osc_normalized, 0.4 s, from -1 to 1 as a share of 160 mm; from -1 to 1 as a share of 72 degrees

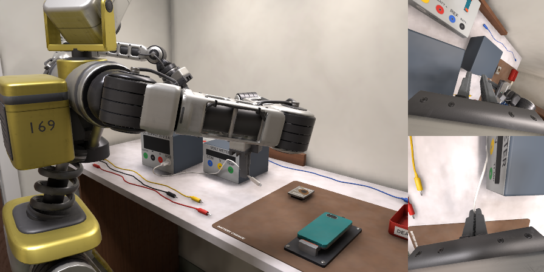R 459 -60 67, 7 8 -99, 92 38 10, 2. L 455 218 225, 38 -45 -81, 31 -76 57, 21. Base. Camera -177 -770 435, 55 79 -26, 82 -57 0

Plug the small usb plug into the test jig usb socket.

[0.001, 0.134, 0.397, 0.184, -0.163, 0.294, 1.00, 0.310, -0.308, -0.058, -0.159, 0.215, -0.218, 0.62, 0.000, 0.000, 0.000]
